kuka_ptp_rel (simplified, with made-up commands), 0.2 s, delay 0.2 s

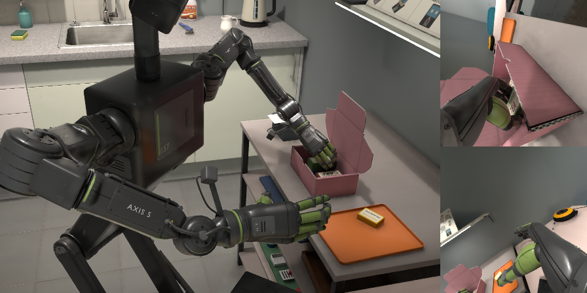R joints -40 123 22 110 64 33 110, 494 -153 368, -2 97 -23, 98 7 21, 96, tips 15 -12 123, 21 106 124, 4 106 125, -13 107 122, -28 104 102. L joints 71 107 -114 108 44 4 -17, 333 540 43, 44 43 -79, -71 71 -1, 40, tips 15 -17 125, 20 -71 125, 5 -73 125, -12 -69 122, -28 -68 109. Torso joints 428. Base. Camera 753 -865 897, -45 75 -49, 85 52 2

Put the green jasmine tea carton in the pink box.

L: GRIP(48.3)
L: SET_thumb({thumb_x 0.2, thumb_y 4.1, thumb_z 0.3})
L: SET_index({index_x 0.1, index_y -5.5, index_z 0.3})
L: SET_middle({middle_x -0.1, middle_y -6.9, middle_z 0.8})
L: SET_ring({ring_x -0.3, ring_y -6.4, ring_z 0.3})
L: SET_little({little_x -0.5, little_y -5.1, little_z 0.0})
